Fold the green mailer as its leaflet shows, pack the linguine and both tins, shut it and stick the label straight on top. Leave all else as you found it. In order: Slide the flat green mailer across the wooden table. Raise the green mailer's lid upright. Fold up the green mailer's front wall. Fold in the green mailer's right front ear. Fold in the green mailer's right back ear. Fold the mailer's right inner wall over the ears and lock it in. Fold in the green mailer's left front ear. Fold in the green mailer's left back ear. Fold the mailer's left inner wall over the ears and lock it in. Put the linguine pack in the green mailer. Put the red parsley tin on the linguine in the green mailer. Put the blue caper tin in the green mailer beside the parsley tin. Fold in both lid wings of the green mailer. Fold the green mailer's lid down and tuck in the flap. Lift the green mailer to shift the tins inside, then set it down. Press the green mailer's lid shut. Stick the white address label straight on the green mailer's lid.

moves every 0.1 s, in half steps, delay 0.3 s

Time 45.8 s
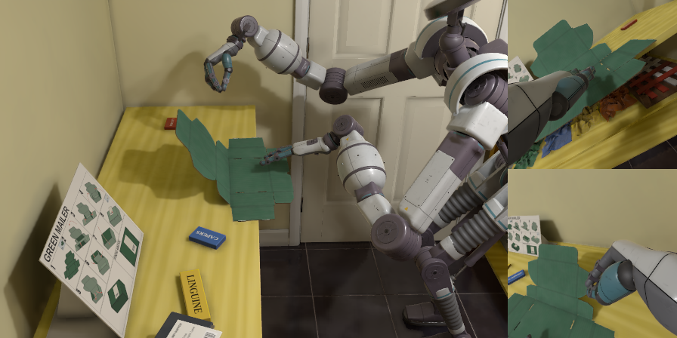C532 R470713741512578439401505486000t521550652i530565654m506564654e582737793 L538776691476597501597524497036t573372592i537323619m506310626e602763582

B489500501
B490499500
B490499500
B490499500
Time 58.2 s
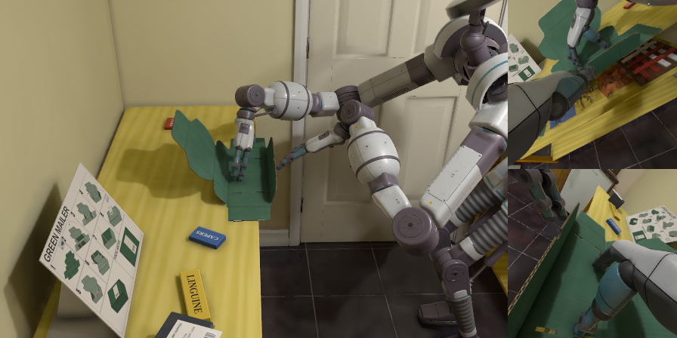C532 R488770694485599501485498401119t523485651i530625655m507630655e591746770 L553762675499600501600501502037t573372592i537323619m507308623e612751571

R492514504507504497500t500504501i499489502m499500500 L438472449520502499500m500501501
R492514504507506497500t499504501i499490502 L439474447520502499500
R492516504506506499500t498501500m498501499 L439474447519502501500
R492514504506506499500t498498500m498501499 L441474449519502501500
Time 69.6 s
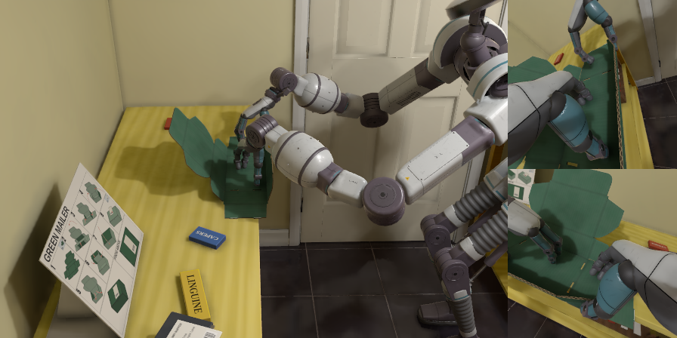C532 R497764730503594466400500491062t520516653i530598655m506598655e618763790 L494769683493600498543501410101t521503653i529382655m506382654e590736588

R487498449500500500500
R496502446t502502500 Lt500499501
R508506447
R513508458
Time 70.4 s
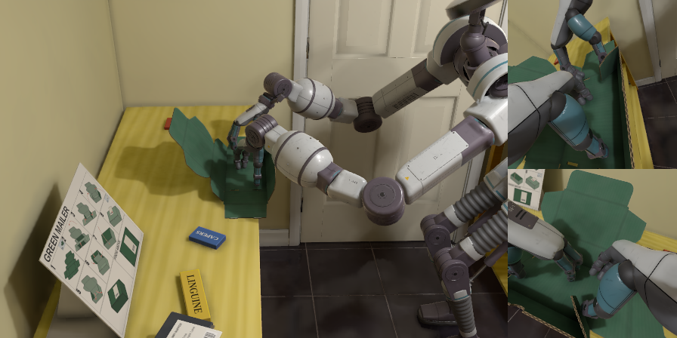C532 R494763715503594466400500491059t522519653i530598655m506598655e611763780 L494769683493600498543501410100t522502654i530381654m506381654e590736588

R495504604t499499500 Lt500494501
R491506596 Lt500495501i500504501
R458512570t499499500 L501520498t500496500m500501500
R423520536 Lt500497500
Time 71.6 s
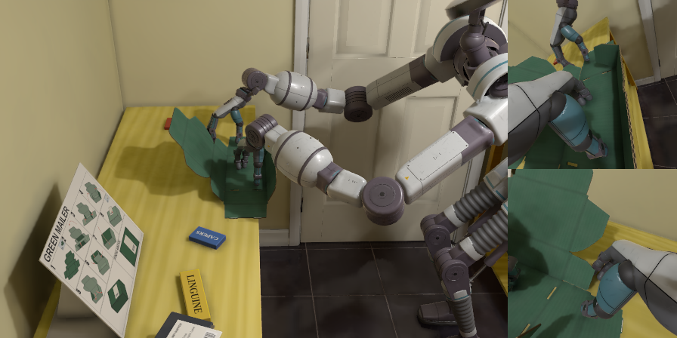C532 R474767736503594466400500491060t521518653i530599654m506598655e603754783 L494769683493600497543501410098t521500653i529381654m506383654e590736588

R539484479i500496500
R532480471 Lm500499500
R523482460
R515488454i500498500
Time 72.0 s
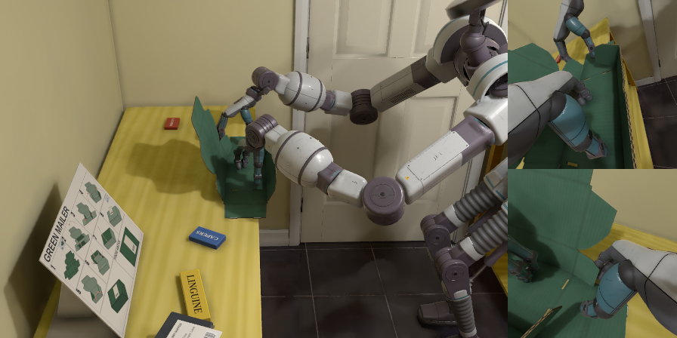C532 R484764734502594466400499492060t521518653i530599654m506598655e609758786 L494769683493600498542501409098t521501653i529382655m506383654e590736588

R505494447
R496502446
R488510448
R486514461i501500500
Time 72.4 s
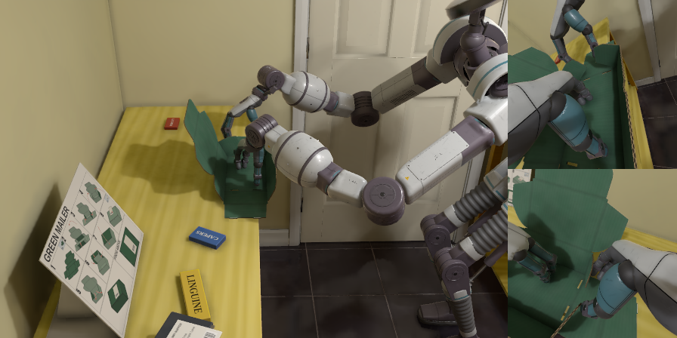C532 R488761725503594466400500492060t521518653i529597655m506598655e609759783 L494769683493600498542501409099t521501654i529382655m506382654e590736588

R496506512e504496512
R507494571i501501500 L500516500
R507492605i500502500 L500500500
R502500604 L500482500
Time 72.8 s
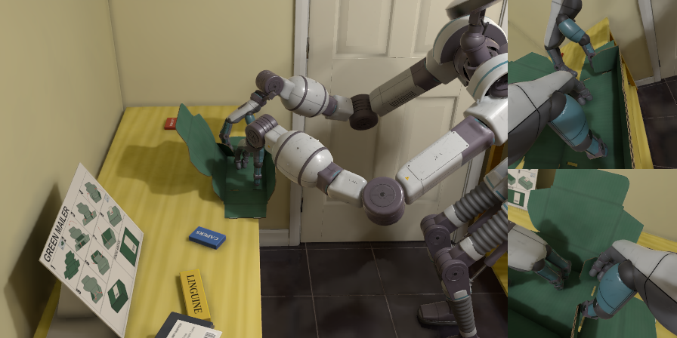C532 R487762718503594466400500491059t521518653i530596654m506598655e607759780 L494769683493600498542501409099t521501654i529381655m506382654e590736588

R499502588 L498462499t500501500
R500500566 L498454499
R501500537 L501470498
hold
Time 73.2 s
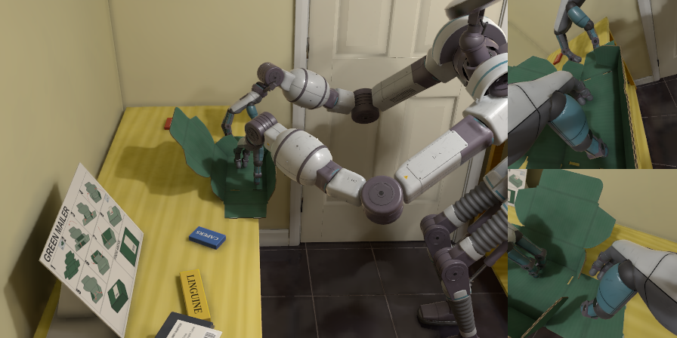C532 R487761739503594466400500491060t521518653i530598654m506598655e612757791 L494766683494600496542499409099t521501654i530382655m506382654e589734588

R499502502 L500502500
hold
hold
hold
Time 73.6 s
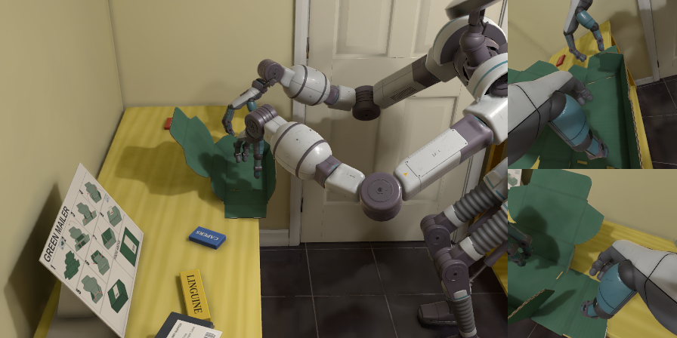C532 R488761744503594466400500491060t521518653i530598654m506598655e613756793 L494762683494600495542498409100t521502654i530382655m506382654e588732588

R504486525t500497500i500504500m500503500 L500474500t500498500i500502500m500504501
R510472549499502502500t500493500i500507500m500507500 L499446502t500494500i500506500m500508501
R519466560489506509500t500490500i500510500m500510500 L504430505503492502500t500491500i500509500m500510500
R530476551478510517500t500488500i500511500m500511500 L511436508505482503500t500490500i500510500m500511500e497482483
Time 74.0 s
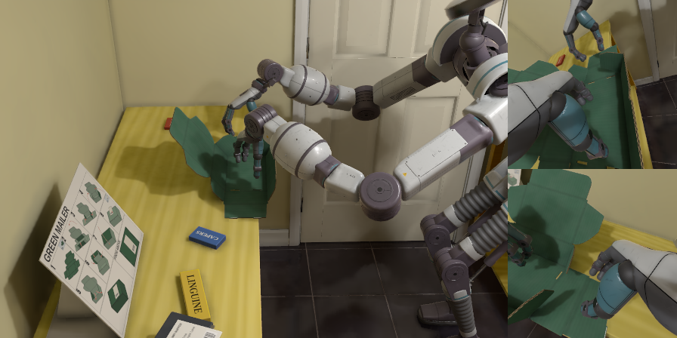C532 R488760746503594466400500491061t521517653i530599654m506599655e613756794 L494760683495600495542498409099t521502654i530383655m506383654e587732589

R533488540475514522500t500488500i500511500m500511500 L518456505507472505500t500490500i500510500m500511500
R529496525474516523500t500488500i500511500m500511500 L521478505509468504500t500490500i500510500m500511500
R526502516471516524500t500489500i500511500m500511500 L524496504509466504500t500491500i500511500m500511500
R526504511471516524500t500489500i500509501m500511500 L523500506508464506500t500491500i500511500m500506500
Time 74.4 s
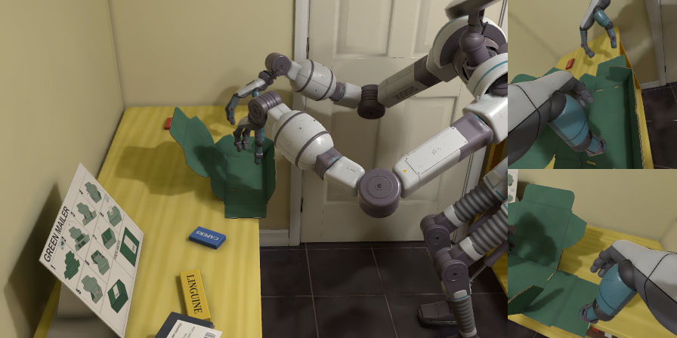C532 R492754756491589455401489499086t521505653i530612655m506611655e624761800 L496747685492600498553502415076t521491654i530394655m506395655e587728586

R526506511471516524500t501491499i500508500m500510500 L524500507508464506500t500491500i500505500m500505500
R525506510471516524500i500505499 L526502508508466506500t500492500i500505500m500504500
R524510507471516524500 L524500507508466506500t500499499i500504499
R525512506472518522500 L523500506508466506500t501491498i500511498m500506499
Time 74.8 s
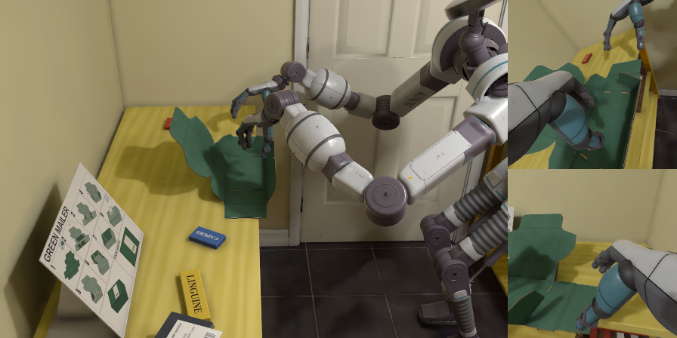C532 R497754759470575440405473514115t521490653i530625655m506625655e640773796 L501746686489599502573510432054t521480654i530406655m506405655e591734582

R525514506472518522500 L524502507508466506500t500499500i500501500m499501500
R523516506471516524500 L524500507507466505500t500495500i500502500m500502500
R523518506473516525500 L524500507507464505500t499502501i500496501m500498500e511524515
R521526508473516525500 L523500509508464506500e509524519
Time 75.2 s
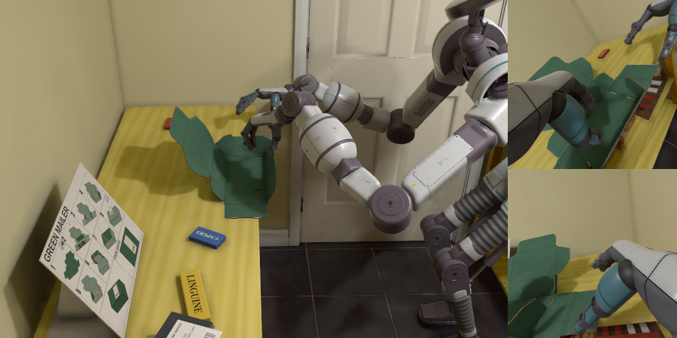C532 R501755760452555432413463532117t522488652i530623656m506628655e654783786 L506746687484599505587517454040t522473652i530414654m506411654e595741583

R517544507475514522500 L526502508508466506500t500502500
R510562507477512518500 L524502507507466505500i500499500
R501564506486508510500 L523500509507464505500
R497560505 L523502509507466505500
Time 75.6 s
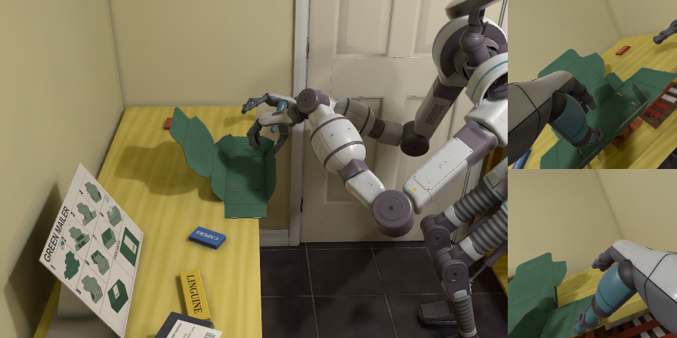C532 R505759761437532430424456548117t522488652i530623656m506628655e666790775 L511746689479597507595522479044t521474653i530410655m506409654e598747586

R496534502 L515500506505480503500
R500514500500502500500
hold
R498502499500500500500 L500502500498500499500
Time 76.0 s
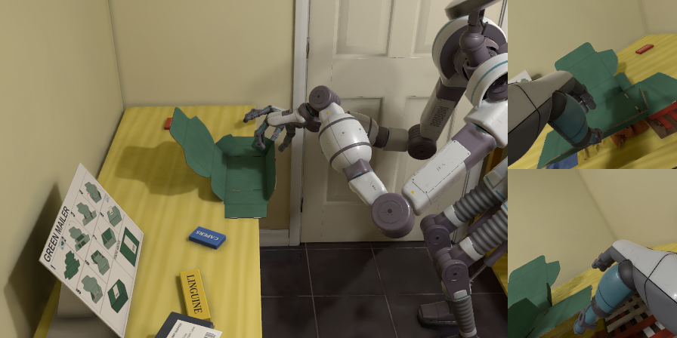C532 R505770762433525430428456554117t522488652i530623656m506628655e670791774 L515746690474596508596526502045t521475653i530410655m506409654e600752593

hold
hold
hold
hold
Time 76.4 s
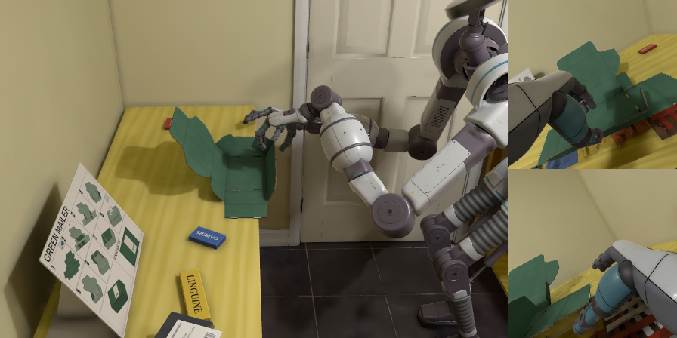C532 R504770762433525430428456554117t522488652i530623656m506628655e670791773 L515746690474596507597526502045t521475653i530410655m506409654e599752593

R494502501 L501524498
R488506504 L503548500e518514488
R483508503 L498560499
R483504503 L491556499
R483504503 L481554499501500496500
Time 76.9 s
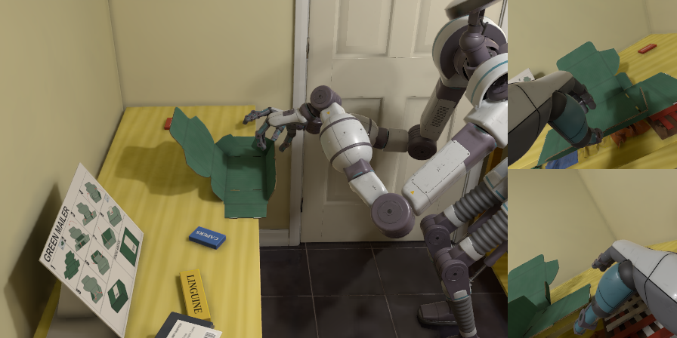C532 R504770763433525430428456554117t522488652i530623656m506628655e669791773 L515749690474596507597526502045t521475653i530410655m506409654e601754592

R483506503 L474550499499500492500
R483506500 L466546500500502490500
R483502500 L466544500501502488500e490496510
R483502500 L474536499500500490500e493496507
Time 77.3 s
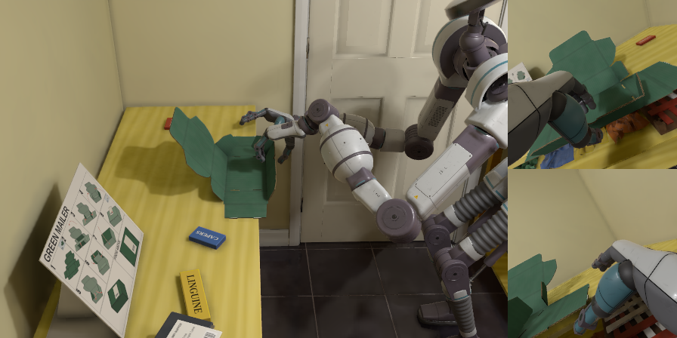C532 R500772763433525430428456554117t522488652i530623656m506628655e666791773 L512761690476597507597524502045t521475653i530410655m506409654e604757592

R482500497 L486528500500500493500e498500506
R483500496 L493524500501500496500e502504504
R485498497 L494524498501500496500e503504502
R488484499
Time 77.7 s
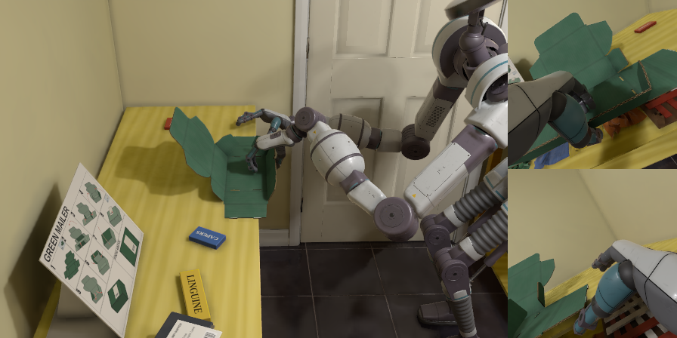C532 R496772763433525430428456554117t522488652i530623656m506628655e662790772 L506770690484599507599516501045t521475653i530410655m506409654e602756594

R493468500 L498520499500500493500m499499502
R497462500 L498520499501500491500m499499503
R494462501t500501500 L498520499501500491500m499498503
R478464499498498499500 L500520500500500490500m499498504
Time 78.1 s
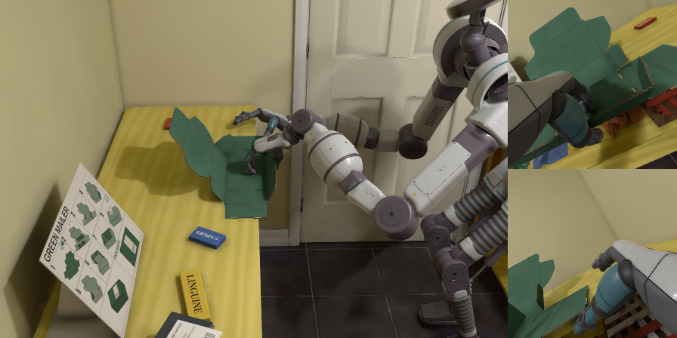C532 R494769763433524430428456554118t522488652i530623656m506628655e660789773 L506771690485599506599515501045t521475653i530410655m506410652e602756595

R458470497493496495500 L498520499501500488500
R443482497488492489500 Lm500498504
R437492495483488486500t500502501 L500522497502500490500
R436498497480486483500t500503501 L501522498501500488500
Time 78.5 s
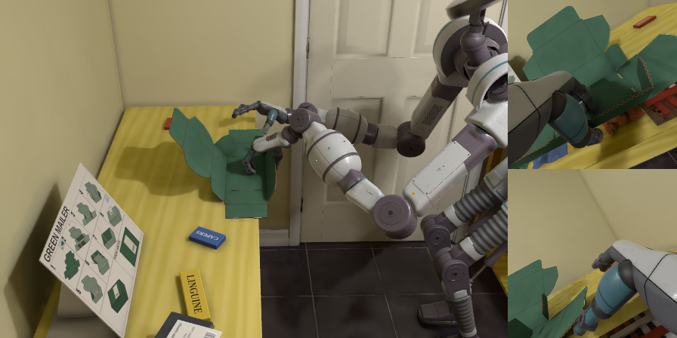C532 R491761762433524430428457554119t522487652i530623656m506628655e654788775 L505770690488599506599512500045t521475653i530410655m505409653e601755596

R436500497480486483500 L503522500501500488500
R437496492487490481500t501504501 L502524501501500488500
R442490489493494475500 L502524501502500487500
R458484483497494469500t502503501 L503524500m500500502
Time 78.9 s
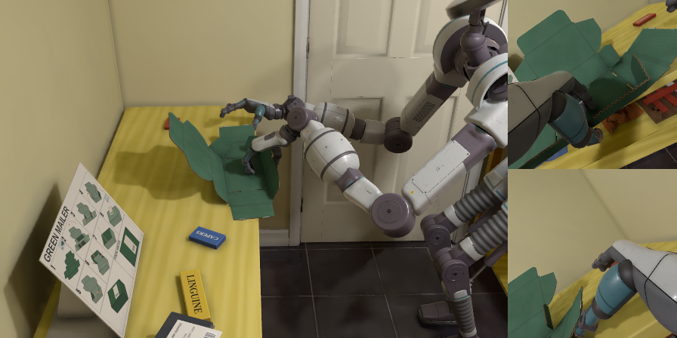C532 R478759761444520420418474551118t520487652i530623656m506628655e640782776 L505769690491599506600509500046t521475653i530410655m506408655e600754597

R476482476500488466500 L503524500504500488500
R484482471499484467500 L503522500502500487500m500501502
R484484467497480469500t502503500 L500522500502500487500
R486488461496476470500t503502500 L498522499503500482500
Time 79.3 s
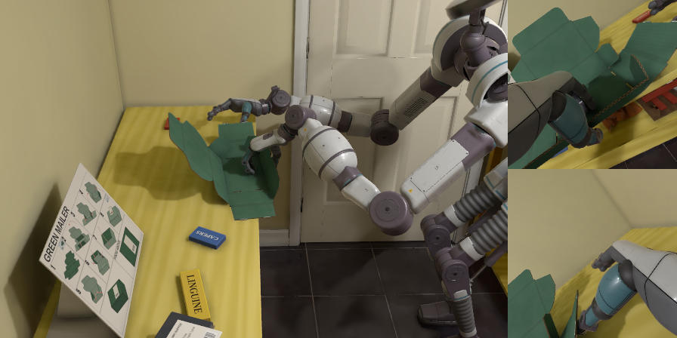C532 R470757758453526416412491547117t520488652i530623656m506628655e628774781 L505769690494600506600506500046t521475653i530410655m505408655e599753597

R487488459494474471500 L498520499503502475500m501502501
R488494458494474471500t502501500 L498518499502502470500
R488496458492474473500t502502500 L497518500502500470500
R489498456490474473500 L497516500502500472500
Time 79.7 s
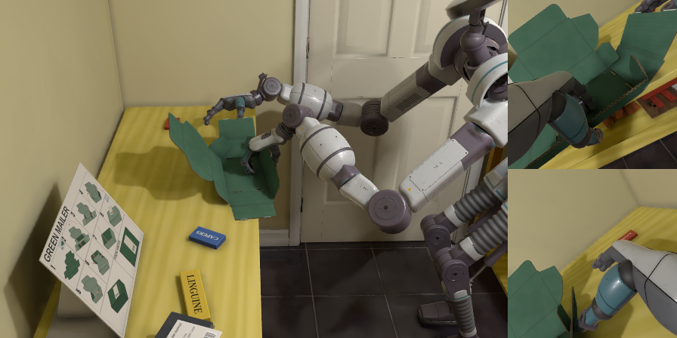C532 R468753749476532408406515529114t521492653i530623656m506628655e617765784 L505769690503600506600498499045t521475653i530410655m506409654e596751599

R492500453490474473500 L496516499502502472500m500496503
R494502449490476473500t502501501 L497514500501502471500i500498501m500495503
R496504446488476472500t502501501 L498514499500502473500
R496508446487478474500 Li500497501m500494503
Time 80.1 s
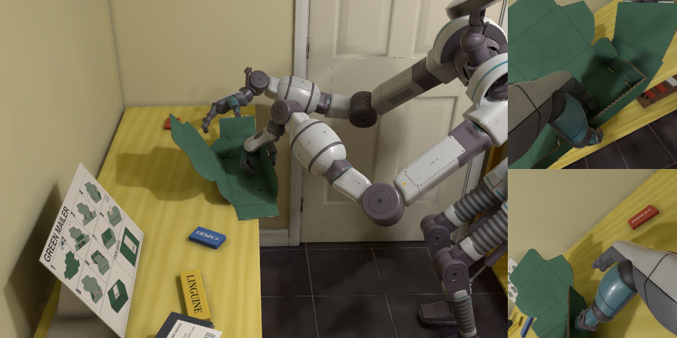C532 R468752739501527404407535509112t522493652i530623656m506628655e604755782 L504768690519598506598481498043t522475653i530411654m506413654e592748604

R499508443486478475500t501500500 L503518500500500490500m500493502
R503508441489484478500
R505508445492490480500 Lm500492502
R513508465499498487500 Lt499499501m500492502
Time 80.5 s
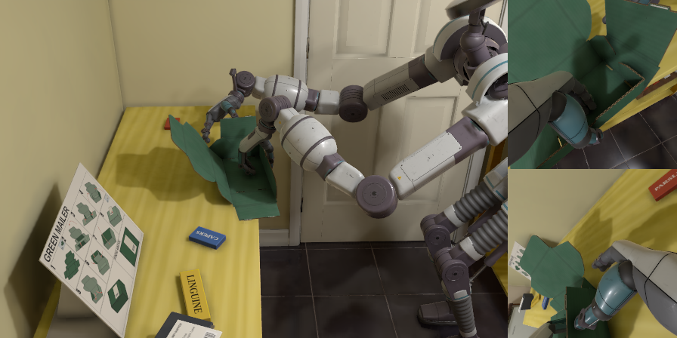C532 R469752729519517403414550492112t523494653i530623656m506628655e594747775 L504767690528596506596472498044t522475653i530410654m506413655e589745607

R522504483503504495500t500501500 Li501497501m500491502
R528502495504508501500i500506498
R531502495506508502500i499506498 Lt500498500m499490502
R530506492507506500500t498499500i498506498 Lm499490501
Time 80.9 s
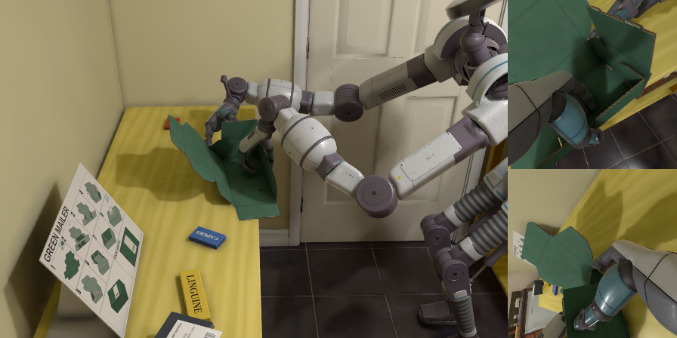C532 R471752720526510404421560485112t524494653i530623656m506628655e594748772 L504767690529596506596471498044t521475654i530410655m506412655e589745607

R530506492506506499500i498505498 Lt500498499i501497500
R531508490506508502500
R531506487507510505500t497499499i498503499m500498500
R528506485510512507500t497498499 Lt501499499
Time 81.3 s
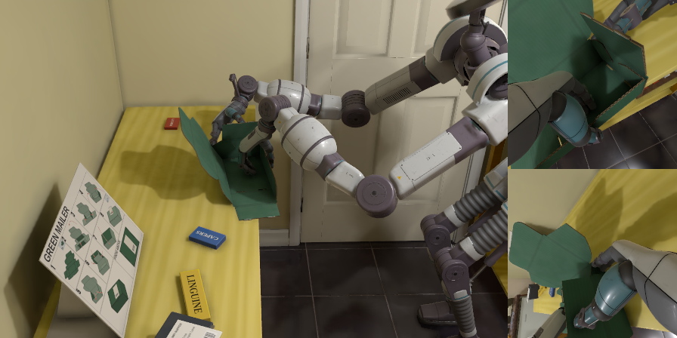C532 R478752719519515403420559494114t524495653i530629654m506630654e602756776 L504767690529596506596471498045t521475654i530410655m506409654e589745607

R527510482510514510500t497498499i498502499m499496500 Li501495502m500490503
R524514480513516516500t497499500m499494501
R519518477513516519500t497501500i498498500m499492501 L499518502i501493501
R516520477511516522500t497501500i499499500m498491502
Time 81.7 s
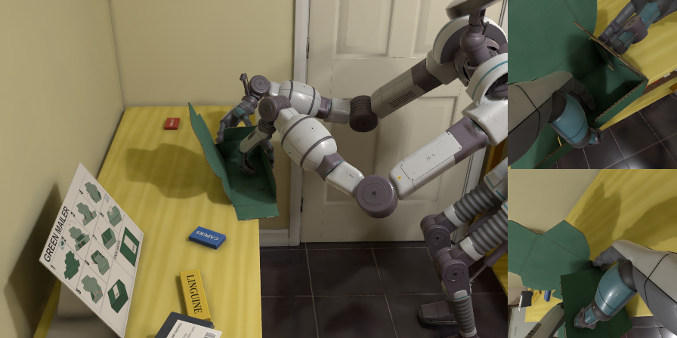C532 R483752718509522403416555504117t523495653i530632653m507633653e611764779 L504767690529595506596471498044t520475653i530412654m505410653e589745607

R514524480509512526500i499499500m498490502 Lt502498500i500491501
R509524484507508525500t497498499i499499500m498489502 Lt502498501m500489504
R502522487505504521500 Li500490502
R489520488502502514500i500499500m499490501 Lm501489504
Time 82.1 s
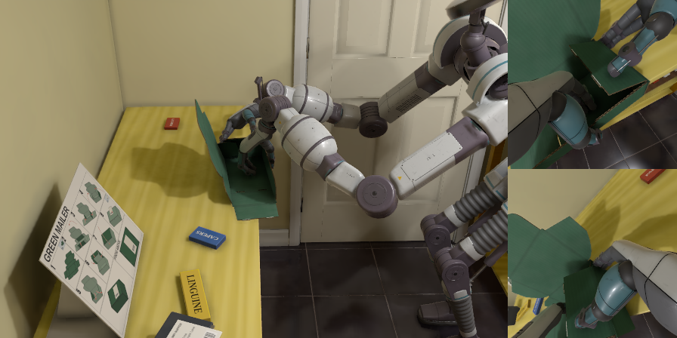C532 R486755715490532406409536522114t523496653i529629654m506632654e622771779 L505767690529595506596471498044t521475653i530412654m505410653e589745607

R479518488 Li501490501
R481514489t492502500
Ri502504499 Li501491501
Rt491503500i502505498m501497501
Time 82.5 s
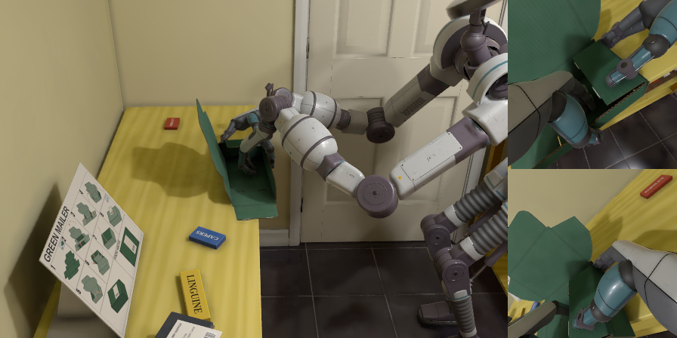C532 R484757714485532406407527524113t526492652i528625655m505626655e624774777 L505767689529596506596471498045t521475654i530410655m505409654e589745607

Rt491504500i502506498m501498501
Rt490504500 Lm502490503
Rt490503500i502506498m500498501 Lm502491503
Rt489503500i502506497m500499500
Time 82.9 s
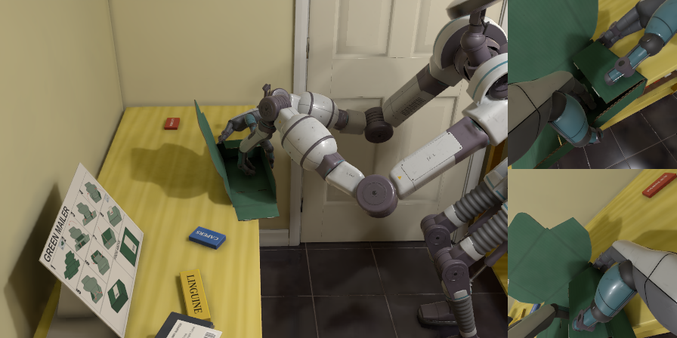C532 R483757714486532406407527524114t525491652i529625655m505625655e623773776 L504767689529596505596471498045t522474654i530409655m505408655e589745607

Ri502507497 Lt500500499
Rt489503499m501500499
Rt489504500i501507497
Rt489504500i501508497m501500500 Lt500501500i500492500
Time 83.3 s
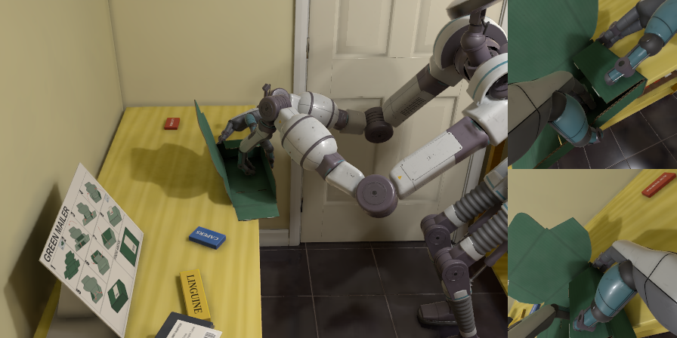C532 R483757714485532406407528524114t524491652i530626655m505626655e623773776 L504767689529596505596471498045t522474654i530409655m506408655e589745607

Rt489505500i501508496m501500500 Lm501492503
Ri500509496m501501500
Rt489504500i500503499 Lt499501500
Ri499500500 Lt499500500i500495501m500495502
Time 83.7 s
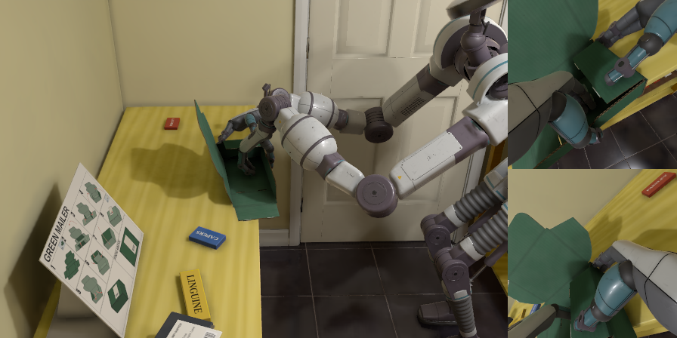C532 R483757714486532406407528524115t523492653i531629654m506627655e623773776 L504767689529596505596471498046t522474653i530408654m506409655e589745607

Rt489503499i499498500m500501500 Lt500496500i500501500m500501500
Rt489503499 Lt500493500i500504500m500502500
Lt501492499m500502499
Rm500501500 Lt500494499i500503500m500502500
Lt501496499i500500501
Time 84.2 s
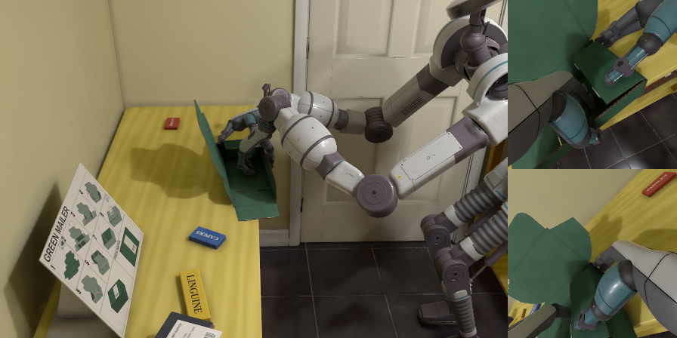C532 R483756714486532406407528524115t522491652i530626655m506628654e623773776 L504767690529596506596471498043t521474653i529409654m506410654e589745607

Ri501503499 Lt501499500i500499501m500499501
L500518500501500496500i500498500
Ri501504499 Lt501500500
L502518501i501497500
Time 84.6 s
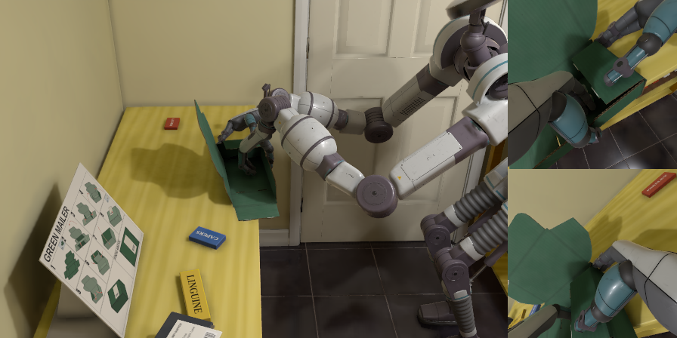C532 R483756714485532406407528524116t522491652i529626655m506628654e623773776 L504767690529595506596471498040t521473653i529412654m506412654e589745607

Lt501500500e500498497
Ri500502499 Li500496501
hold
hold
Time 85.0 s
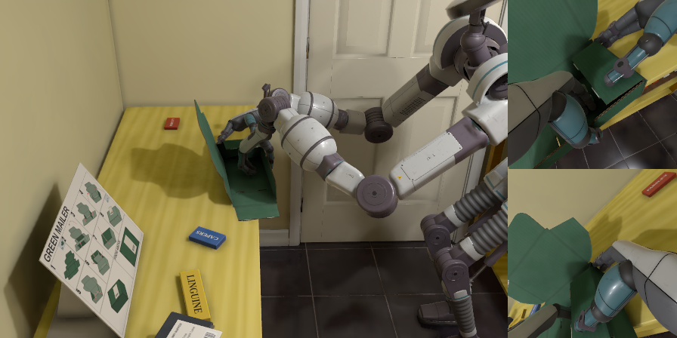C532 R483757713486531406407528524117t522491652i530629654m506628654e623773776 L504768690529595506596471498041t521474653i529412653m506413653e589745607

Rt489504500 Lm500497501
hold
hold
Rt489504499
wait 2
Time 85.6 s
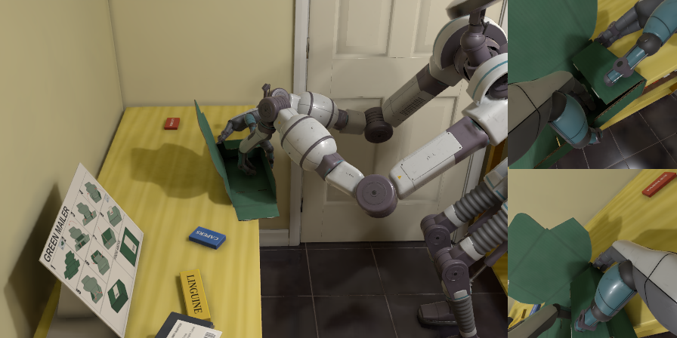C532 R483756714486531406407528524116t522491653i530627654m506628654e623773776 L504768690529595506596471498041t521474653i529412653m506412653e589744606

Ri501504498
Rt490504500
hold
Rt491504500 Lt500500501
hold
Rt491503499i500505498
Rt492503500
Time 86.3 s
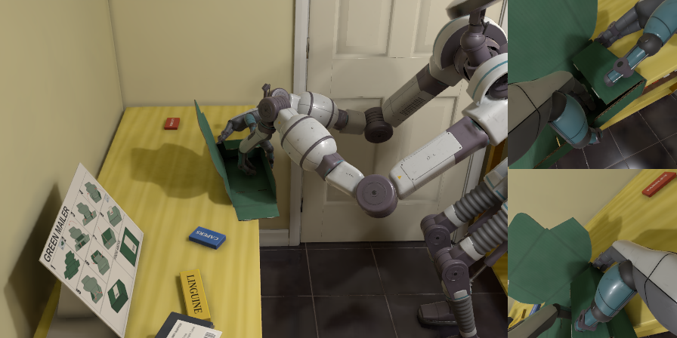C532 R483757714486532406407528524116t522491652i530627654m506628654e623773776 L504767690529595506596471498042t521475654i529412653m506412653e589744606

hold
Rt493503500
Rt493504500i500506497
Rt494503500
Ri500507497
Ri500507497
Rt494503499
Ri500507496
Rt495503500i500502500
Rt493503500i500501500
Rt495503500i500499500
